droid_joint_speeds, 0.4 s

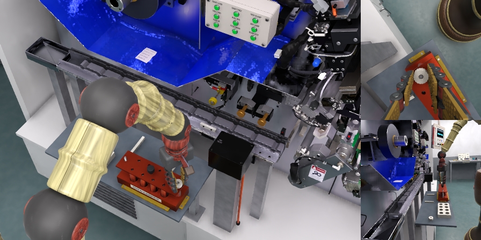R joints -20 13 40 97 -1 31 -56, 502 167 117, -1 -1 -100, -97 24 0, 27. Torso joints 260. Base. Camera -29 -457 1428, 42 47 -78, 73 -68 -2

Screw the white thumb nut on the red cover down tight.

[0.00, 0.00, 0.00, 0.01, 0.00, -0.01, 2.24, 1.00, 0.000, 0.000, 0.000, 0.000]
